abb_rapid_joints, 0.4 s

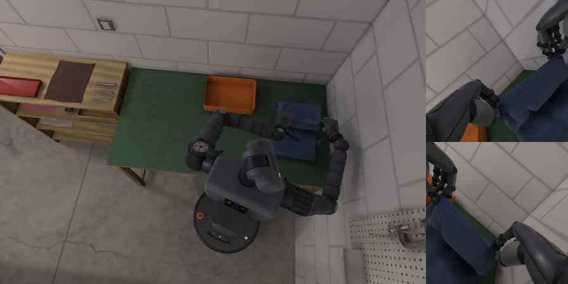R joints 19 36 -10 92 63 -46 -27, 627 -280 995, 38 21 -90, 79 43 44, 0, tips 13 40 125, 22 52 126, 9 55 127, -13 47 122, -28 49 109. L joints 59 6 -89 91 -4 -84 89, 578 -83 994, 44 -1 -90, -90 2 -44, 1, tips 19 -40 124, 21 -58 126, 4 -53 128, -13 -47 121, -27 -49 110. Torso joints 813. Base. Camera -218 29 2361, 33 15 -93, 42 -91 0
T_ROB_R: MoveAbsJ [18.5,35.8,-9.6,92.0,62.8,-45.5,-26.9], vmax, fine, tool0;
T_ROB_R: g_MoveTo 0.0;
T_ROB_R: Set_thumb [13.4,39.6,124.8];
T_ROB_R: Set_index [21.8,52.3,126.3];
T_ROB_R: Set_middle [8.6,55.3,127.2];
T_ROB_R: Set_ring [-12.5,47.4,121.8];
T_ROB_R: Set_little [-27.8,49.3,108.7];
T_ROB_L: MoveAbsJ [59.2,6.4,-88.9,91.0,-3.7,-83.5,88.5], vmax, fine, tool0;
T_ROB_L: g_MoveTo 0.8;
T_ROB_L: Set_thumb [18.9,-39.7,123.6];
T_ROB_L: Set_index [20.6,-58.0,126.3];
T_ROB_L: Set_middle [4.5,-53.1,127.7];
T_ROB_L: Set_ring [-12.5,-47.0,121.5];
T_ROB_L: Set_little [-27.1,-48.9,109.6];
Set_torso [812.6];
Set_base [0.0,0.0,0.0];

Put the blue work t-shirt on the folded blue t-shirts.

T_ROB_R: MoveAbsJ [11.8,37.5,-7.9,94.7,65.1,-43.1,-29.2], vmax, fine, tool0;
T_ROB_R: Set_thumb [22.2,85.5,95.7];
T_ROB_R: Set_index [17.9,24.3,111.3];
T_ROB_R: Set_middle [4.8,38.0,118.0];
T_ROB_R: Set_ring [-12.5,47.3,121.8];
T_ROB_R: Set_little [-27.4,50.1,108.7];
T_ROB_L: MoveAbsJ [56.3,5.2,-91.8,91.9,-6.0,-86.2,91.7], vmax, fine, tool0;
T_ROB_L: g_MoveTo 0.0;
T_ROB_L: Set_thumb [22.1,-80.3,98.7];
T_ROB_L: Set_index [18.8,-31.0,112.7];
T_ROB_L: Set_middle [5.1,-35.2,117.7];
T_ROB_L: Set_ring [-12.5,-46.8,121.4];
Set_torso [811.5];
